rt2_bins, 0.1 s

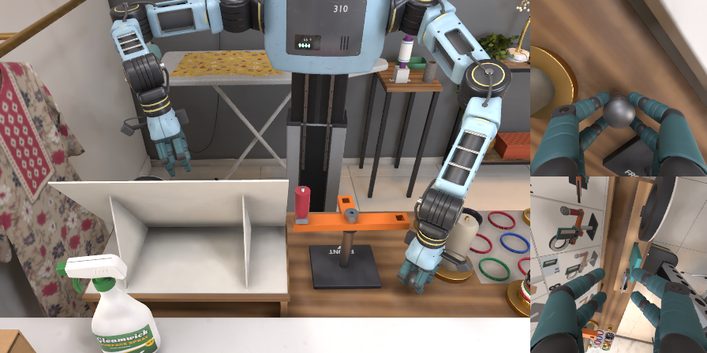R 438 -325 251, 5 19 -98, -95 -30 -11, 34, tips 19 -25 132, 19 25 131, -19 25 131, -19 -25 131. L 548 240 33, 0 0 -100, 78 -63 0, 22, tips 19 19 130, 19 -18 130, -19 -19 130, -19 20 130. Base. Camera 1148 -25 780, -78 -11 -61, -12 99 -2

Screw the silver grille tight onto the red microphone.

0 125 108 126 134 134 121 177 128 128 128 128 128 128 128 128 128 128 128 128 128 128 128 128 128 128 240 128 128 128 128 128 128 128 128 128 128 128 128 128 128 128
